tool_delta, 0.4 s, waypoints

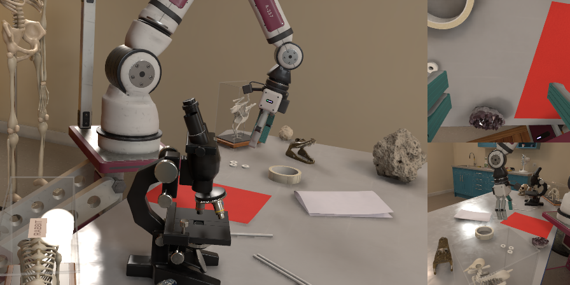R 150 381 1442, -25 97 -3, -22 -9 -97, 103. Camera 496, 2 26 96, 100 -9 0

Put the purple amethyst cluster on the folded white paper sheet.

R427490514491493456496
